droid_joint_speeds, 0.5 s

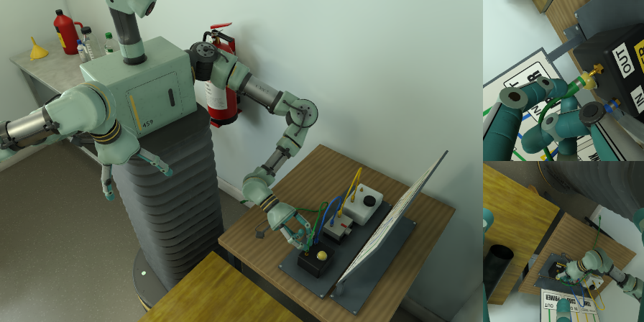R joints 125 51 -92 118 -83 113 111, 339 -186 1277, -15 22 -96, -20 95 25, 142, tips 0 -82 147, 71 41 147, -71 41 147. L joints 67 31 -114 105 19 -97 146, 595 166 915, 91 9 -40, -40 -5 -92, 17, tips 0 -29 102, 10 2 144, -10 1 145. Torso joints 468. Base. Camera 1003 -361 1890, -58 43 -69, 63 78 -4

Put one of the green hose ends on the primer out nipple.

[0.00, 0.00, 0.00, 0.00, 0.00, 0.00, 0.00, 0.00, 0.000, 0.000, 0.000, 0.000, 0.000, 0.000, 0.000, 0.000, 0.000, -0.04, -0.02, -0.01, -0.07, -0.03, 0.05, -0.01, 0.86, 0.000, 0.000, 0.000, 0.000, 0.000, 0.000, 0.000, 0.000, 0.000, 0.000, 0.000, 0.000, 0.000]
